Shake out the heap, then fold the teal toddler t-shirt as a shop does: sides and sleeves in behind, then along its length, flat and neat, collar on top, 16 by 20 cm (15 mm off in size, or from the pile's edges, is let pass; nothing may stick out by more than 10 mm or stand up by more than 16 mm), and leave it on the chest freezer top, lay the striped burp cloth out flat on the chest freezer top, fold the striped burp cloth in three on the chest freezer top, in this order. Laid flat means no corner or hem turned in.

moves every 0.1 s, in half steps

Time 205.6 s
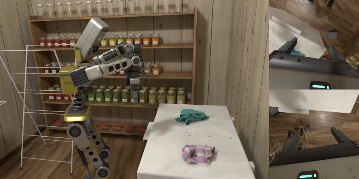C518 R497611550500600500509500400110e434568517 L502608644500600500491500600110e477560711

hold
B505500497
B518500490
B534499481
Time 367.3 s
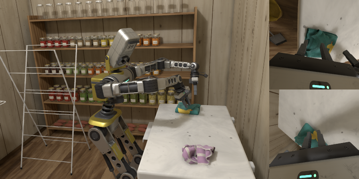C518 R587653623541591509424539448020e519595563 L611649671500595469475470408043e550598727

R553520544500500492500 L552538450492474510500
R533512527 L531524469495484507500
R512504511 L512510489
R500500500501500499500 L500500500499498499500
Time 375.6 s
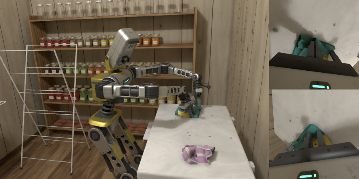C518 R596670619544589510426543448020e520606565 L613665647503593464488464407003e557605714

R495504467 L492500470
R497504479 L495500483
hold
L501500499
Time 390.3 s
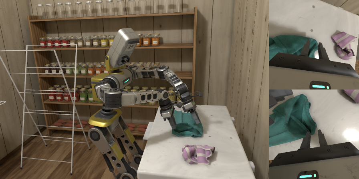C518 R552656554534594508472518406026e472596514 L588654557540585466466479408028e548597645

R513482502503510506504 L504468553524522494500
R513484502503510506500 L504470553526522496500
R513484502503510506500 L504472553524522497500
R508490503501508504500 L503482551519524497500
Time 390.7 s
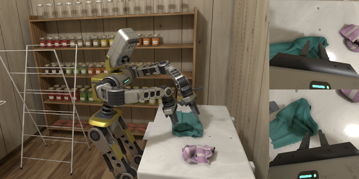C518 R555653555531595508464519408030e475595515 L589647569538589475450497413028e551590652

R505496503500506503500 L503496548516526499503
R505500503500504503500 L505504547514528501500
R505498503501504501500 L503506545514528501500
R505498503500504500500 L503506545513528499500
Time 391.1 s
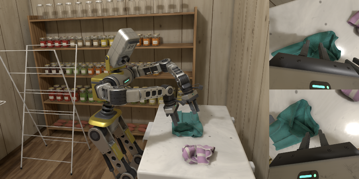C518 R556652555529595507460518410030e477594516 L590647580533591477432507427031e554588661

R505500503500504500500 L503504545513530499500
R505500503499504501500 L505504547514530501500
R504500504500504503500 L505506547514528501500
R505498503501504501500 L503506545513528499500
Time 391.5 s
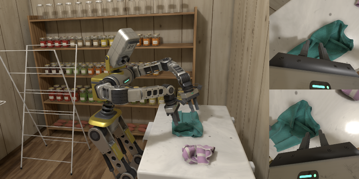C518 R557652556528596506457518411030e479593517 L591648590529593480418513444031e557587670

R505498503501504501500 L505504547513528499500
R504500504500504500500 L505504547514528501500
R504500504499504501500 L505504547514528501500
R505498503499504501500 L503504545514530501500
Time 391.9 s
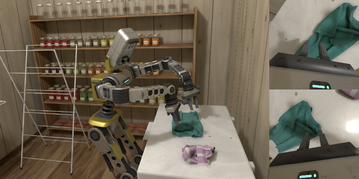C518 R558652557528596505455517413030e481593518 L592649600525595483408518465031e559587677

R505498503501504501500 L505504547513530499500
R504498502501504501500 L505504547513528499500
R504500502501504501500 L505504547516528499500
R505498503499504501500 L505504547516528499500
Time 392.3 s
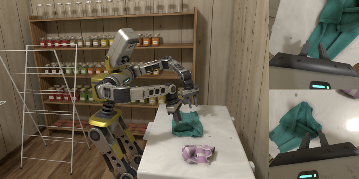C518 R559651557527596505452517414030e482593519 L593650609523596487403521484031e559587684

R504500504499504501500 L505504547513528499500
R504498504500504500500 L506504548513528499500
R505500503501504501500 L506504548514530501500
R505500503501504501500 L505504547514530501500
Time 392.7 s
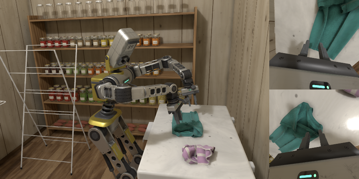C518 R561651558526597504449517416030e484592520 L594651620521598493403522511031e559587691

R505500503 L505506544514526501500
R503498503500502500500 L503504527508516500500
hold
hold
L500500500
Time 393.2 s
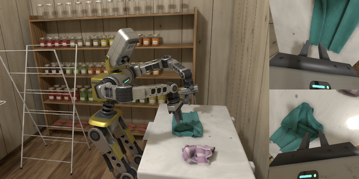C518 R561651559526597503448517416030e485592520 L595651625520598495404521521031e559588695

R501502499499498501490
R513516494493488504500
R525530489490476507480
R530536486488470508500
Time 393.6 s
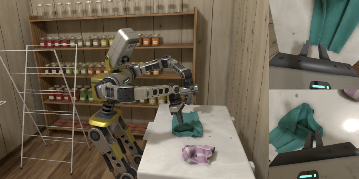C518 R564654557523597502455512411010e488593522 L595651625520598495404521521031e559588695

R530534486485468508490
R530534486485468508500
R528536486487472506500
R519538491493482504500e519510515
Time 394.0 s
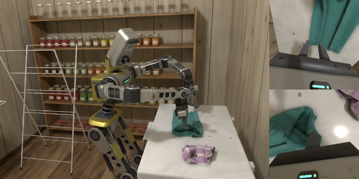C518 R570662554517598497476501403000e495597527 L595651625520598495404521521031e559588695

R509538498
R503536500
R501534499
R501522499
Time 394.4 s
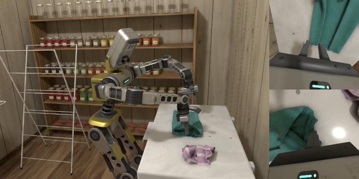C518 R571670554517599496479500402000e497600528 L595651625520598495404521521031e559588695

R500508500
hold
R500500500
hold
R500504500
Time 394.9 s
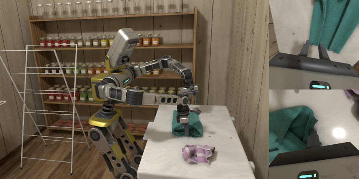C518 R571671554517598496479500402000e497600528 L595651625520598495404521521031e559588695

R500508500
R500508500
R500508500
R500510500
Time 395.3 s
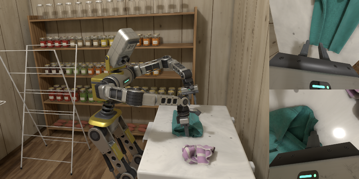C518 R571672554517598496479500402000e498601528 L595651625520598495404521521031e559588695

R500510500
R500512500
R500500500
hold
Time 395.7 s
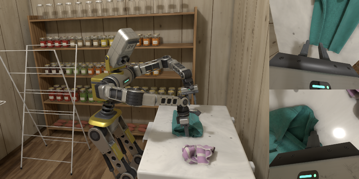C518 R571672554517598496479500402000e498601528 L595651625520598495404521521031e559588695

hold
hold
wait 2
R496500493
R495502486
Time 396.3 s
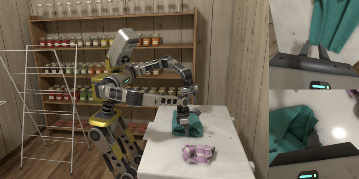C518 R571672554517598496479500402000e497601528 L595651625520598495404521521031e559588695

R495502483
R495502483
R495502483500502500500
R495500483
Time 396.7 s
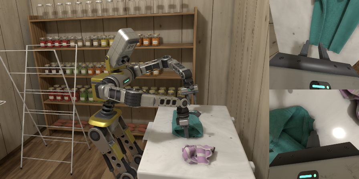C518 R570672550517598496478500402000e495601526 L595651625520598495404521521031e559588695

R495500483
R495498483
R492484485500502500500
R489468488500504500500
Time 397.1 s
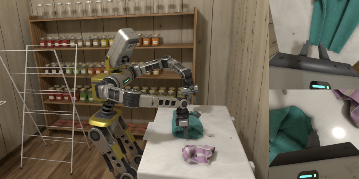C518 R569672547517598496478500402000e493601525 L595651625520598495404521521031e559588695

R491460490501504499500
R488458489501506499510
R481462490506510497500
R475466490513516494510
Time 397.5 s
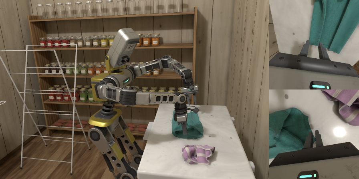C518 R566663544518598497473502404010e489597522 L595651625520598495404521521031e559588695

R469470490517520492500
R469470490516522491510
R471468491515520492500
R474472492513518494500
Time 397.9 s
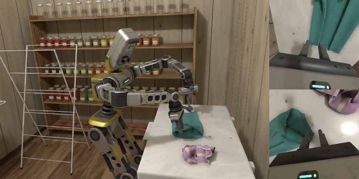C518 R559656542524597505459515410030e478596516 L595651625520598495404521521031e559588695

R483482493510512496500
hold
hold
hold
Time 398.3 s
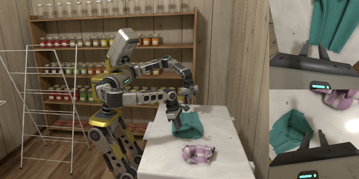C518 R557654541527596508455520413030e474596515 L595651625520598495404521521031e559588695

L492504470497490500500
L483506440492480500500
L477510424490474498500
L477508427490474498500
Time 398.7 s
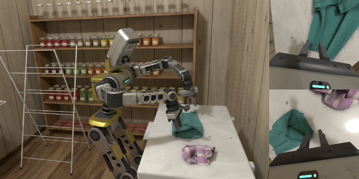C518 R557654541526596508455520413030e474596515 L592652615521598494403522508031e560588687

L478508428490474498500
L480508427489474499500
L480510427489476499500
L480510430490476498500
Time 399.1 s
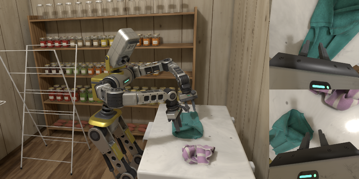C518 R557654541526596508455520413030e474596515 L587654599523597490403522488031e559590674

L481514439494478500500
L480520448499482499500
L483522454499484499500
L484522455499484499500
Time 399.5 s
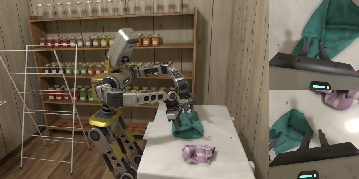C518 R557654541526596508455520413030e474596515 L583658588525596492406522474031e556593662

L484524455499484499500
L485524457500484497500
L492522473
L498522491
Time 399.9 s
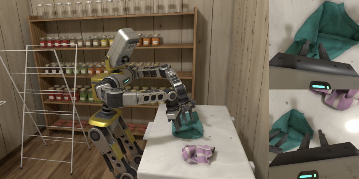C518 R557654541526596508455520413030e474596515 L580663579527596494410523464031e552596652

L503520500
L501520499
L500520500
L500520500500500500491
